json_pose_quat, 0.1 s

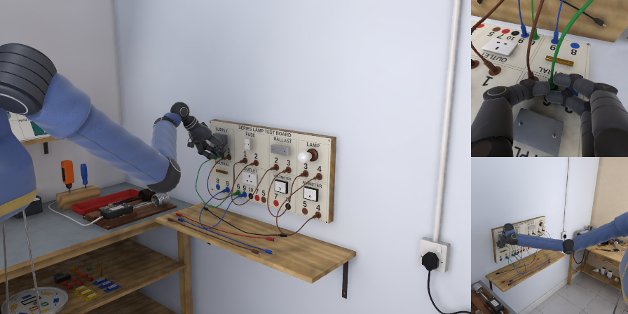R 1077 -342 1089, 46 -45 -76, 43 87 -25, 0, tips 0 -11 157, 15 15 163, -15 4 156. Base. Camera -831 -1059 1577, 92 31 -24, 32 -95 -1
{"arm": {"position": [1.077, -0.342, 1.089], "rotation": [0.286, 0.176, 0.923, -0.190], "gripper": 0.000, "thumb": [0.000, -0.011, 0.157], "index": [0.015, 0.015, 0.163], "middle": [-0.015, 0.004, 0.156]}, "base": [0.000, 0.000, 0.000]}

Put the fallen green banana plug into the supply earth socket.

{"arm": {"position": [1.073, -0.338, 1.097], "rotation": [0.286, 0.176, 0.922, -0.190], "gripper": 0.017, "thumb": [0.000, -0.022, 0.159], "index": [0.015, 0.019, 0.160], "middle": [-0.015, 0.017, 0.160]}}
